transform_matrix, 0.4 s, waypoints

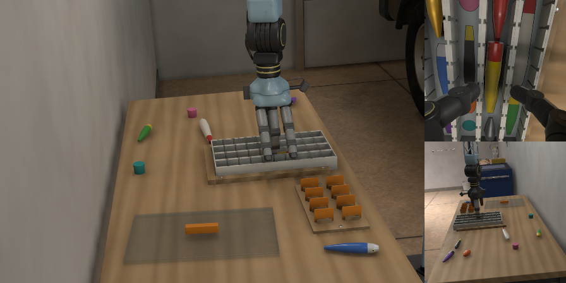R 527 -138 64, 1 3 -100, 36 93 3, 42, tips 0 -33 176, 30 124 157, 0 32 178, -30 124 157. Camera 1320 1208 723, -39 -84 -38, -89 45 -7
matrix: -0.933 0.360 0.012 0.527 0.360 0.932 0.030 -0.138 0.000 0.032 -0.999 0.064; gripper: 0.042; thumb: 0.000 -0.033 0.176; index: 0.030 0.124 0.157; middle: 0.000 0.032 0.178; ring: -0.030 0.124 0.157

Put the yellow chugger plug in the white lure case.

matrix: -0.999 0.045 0.001 0.530 0.045 0.999 0.006 -0.139 -0.001 0.007 -1.000 0.075; gripper: 0.075; thumb: 0.000 -0.052 0.176; middle: 0.000 0.050 0.178; ring: -0.030 0.125 0.157
